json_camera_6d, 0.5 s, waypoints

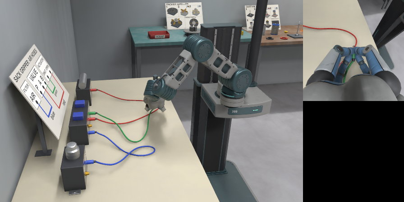R 23 12 1495, 6 22 97, 68 71 -21, 7, tips 0 -7 156, 9 0 157, 0 19 155, -18 0 156. Base. Camera 747, 0 -89 -45
{"arm": {"position": [0.023, 0.012, 1.495], "rotation": [0.735, -0.669, 0.110, 0.676, 0.708, -0.205], "gripper": 0.007, "thumb": [0.000, -0.007, 0.156], "index": [0.009, 0.000, 0.157], "middle": [0.000, 0.019, 0.155], "ring": [-0.018, 0.000, 0.156]}, "base": [0.000, 0.000, 0.000]}

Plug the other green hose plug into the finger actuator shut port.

{"arm": {"position": [-0.056, -0.003, 1.519], "rotation": [0.380, -0.821, 0.427, 0.838, 0.501, 0.218], "gripper": 0.000, "thumb": [0.000, 0.010, 0.145], "index": [-0.019, 0.000, 0.137], "middle": [0.000, -0.005, 0.141], "ring": [0.008, 0.000, 0.140]}, "base": [0.000, 0.000, 0.000]}
